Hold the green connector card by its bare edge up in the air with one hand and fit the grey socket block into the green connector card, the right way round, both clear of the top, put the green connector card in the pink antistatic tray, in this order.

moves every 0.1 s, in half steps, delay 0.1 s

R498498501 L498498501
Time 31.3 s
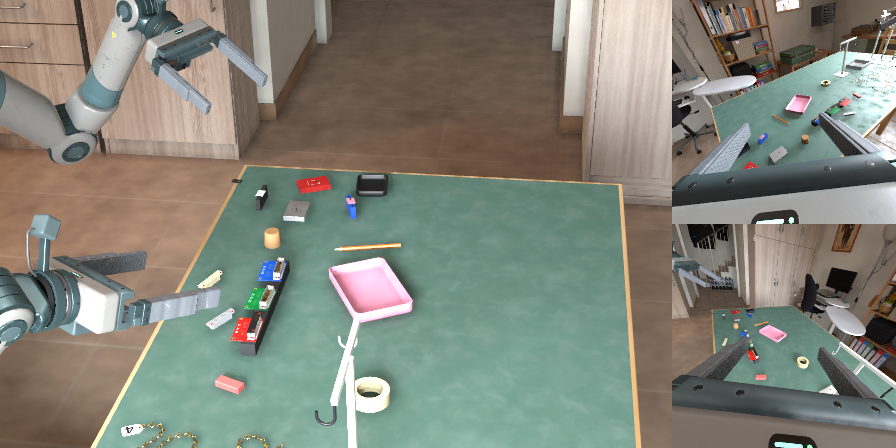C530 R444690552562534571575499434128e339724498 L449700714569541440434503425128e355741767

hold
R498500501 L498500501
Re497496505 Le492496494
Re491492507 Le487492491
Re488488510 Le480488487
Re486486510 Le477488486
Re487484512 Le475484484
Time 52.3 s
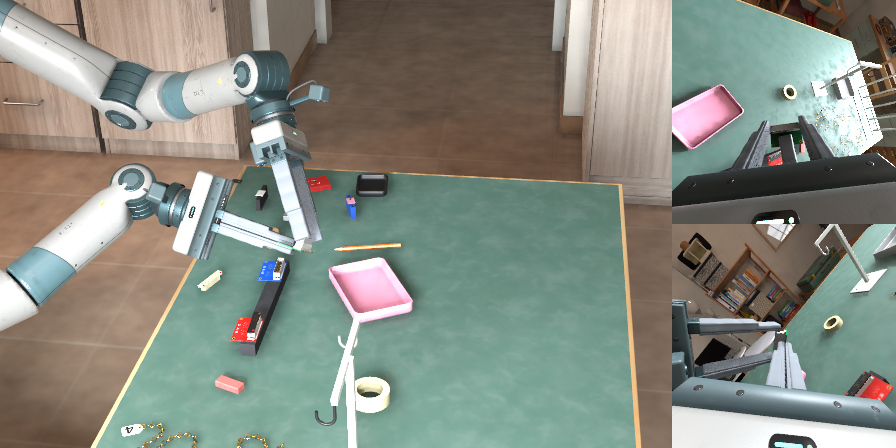C530 R476720616592520466465581454001e350730589 L482717616525575439475444421054e402695707

L496496501
R498496501500500500500
R498500499 L501494502500500500500
R498500499499498498500 L499494502501500502500
R499500496497494490500 L498486509505506509500
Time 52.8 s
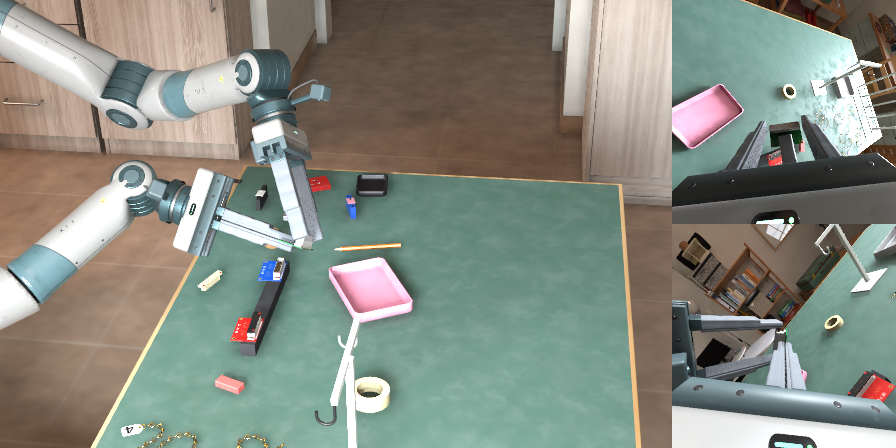C530 R476719617592521466464581454000e351730589 L482717616524576439475444421064e403694707

R499500496495488481500 L496476516507512519500
R500502494493482475500 L496478514509518524500
R501502496492480471500 L493486506508520529500
R503502495490478472500 L492498500508520529500
R501502498490480472500 L491500496508518527500
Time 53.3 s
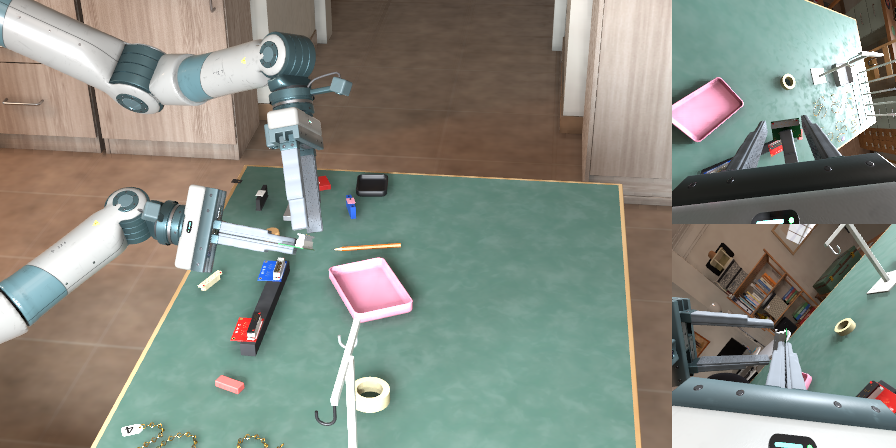C530 R477720616596506474481583448000e348731581 L482714618507581441476444421064e409686704

R499502498 L493500498507514519500
R498500501497492488500
hold
L497498503500500500472
hold
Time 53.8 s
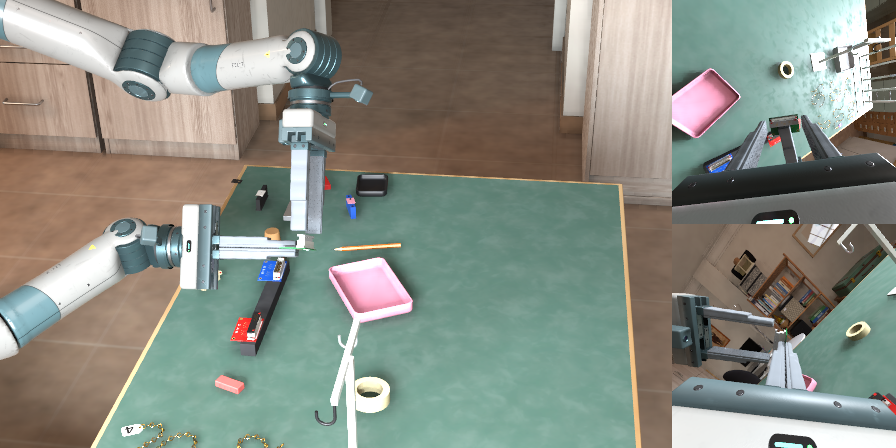C530 R477720616598495482494583444000e346731574 L481714618494583444475444421064e413677698

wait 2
L498498499
L497502497
L496508493502500499500
R499494502499498498500 L495514489506500498500
R499492504498496494500 L496516487510500497500
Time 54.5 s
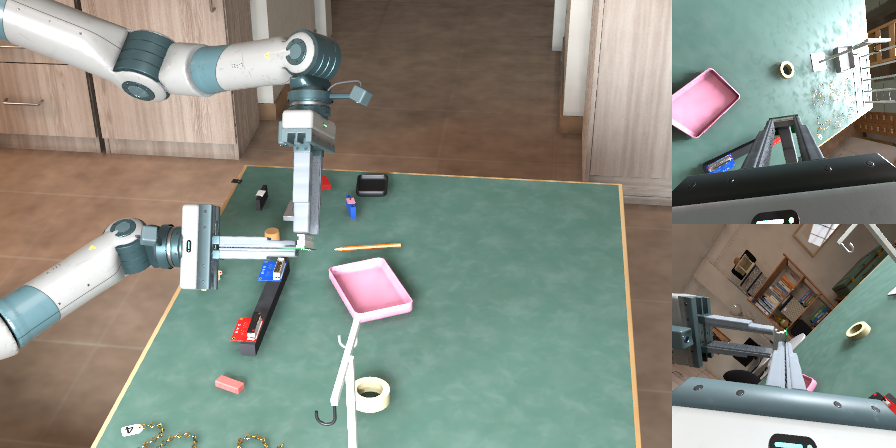C530 R477720616598495482494583444000e346731574 L481715618494583444475444421036e413677698

R500488506497494490500 L496516487512498497500
R498484509497492490500 L495516489512498497500
L495514489
R497480513498494492500 L493514491502500499500
R498478515 L493514491488502503500
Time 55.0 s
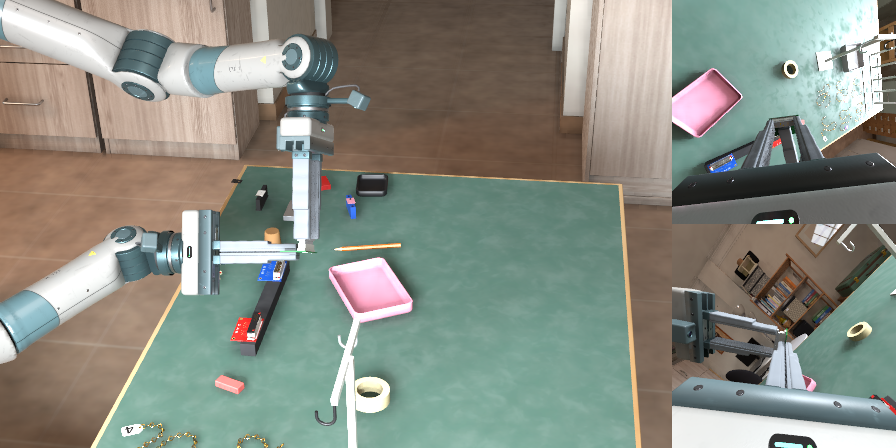C530 R477721615598492483497583444001e346731572 L481716616496586449475450417036e413676696

L494514493475502507500
R498478515498494492500 L495514491473502508500
R498478515
R498478515497494490500 L495514489504500499500e496504478
R498476515499494490500 L492514488523498493500
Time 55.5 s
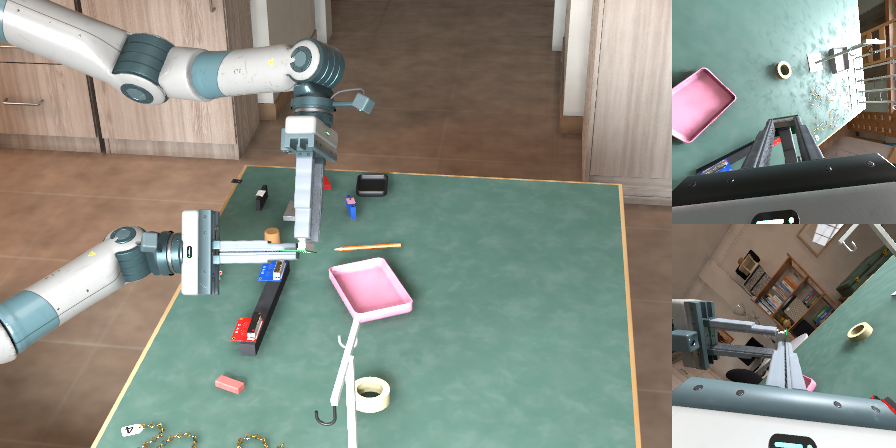C530 R478721615598492484497582443001e346731571 L481717617492579439476439424036e412678697

L492514488529498492500
L493514490523498493500
L493514491
L494514493504500499500
L493514491487500504500
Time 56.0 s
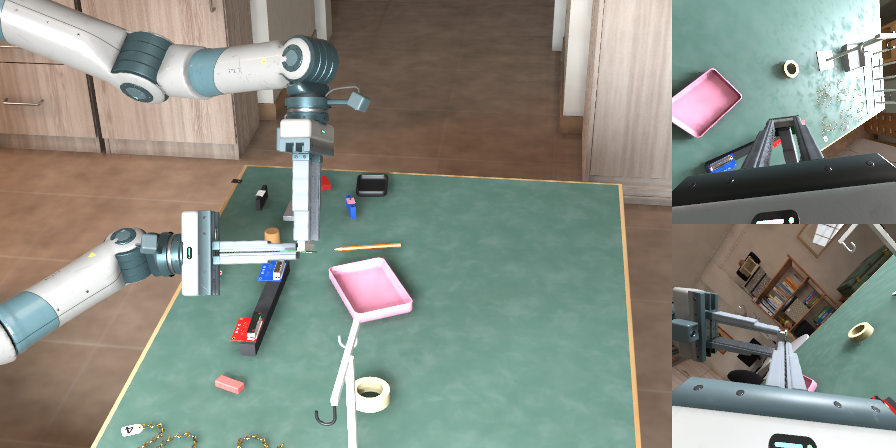C530 R477721615598491484498583444001e346731571 L481717616495587450475451417036e413676694

R498478515 L493514491473502508500
L493516491471502506500
L493514491478502504500
hold
L493512490
